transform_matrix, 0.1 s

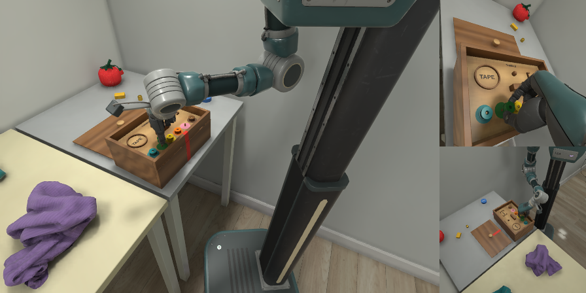R 308 -145 120, -1 0 -100, 32 -95 0, 7, tips 15 32 124, 15 62 125, 7 45 63, -10 42 56, -22 42 51. Base. Camera 190 375 550, -8 -74 -67, -100 8 3
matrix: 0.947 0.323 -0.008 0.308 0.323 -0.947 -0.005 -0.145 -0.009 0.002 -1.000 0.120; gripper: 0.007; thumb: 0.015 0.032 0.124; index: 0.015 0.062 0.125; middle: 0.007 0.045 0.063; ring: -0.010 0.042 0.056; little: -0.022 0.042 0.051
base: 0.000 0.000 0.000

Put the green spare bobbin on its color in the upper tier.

matrix: 0.947 0.322 -0.007 0.308 0.322 -0.947 0.000 -0.144 -0.006 -0.002 -1.000 0.115; gripper: 0.000; thumb: 0.016 0.042 0.121; index: 0.017 0.051 0.122; ring: -0.011 0.043 0.056; little: -0.021 0.042 0.051
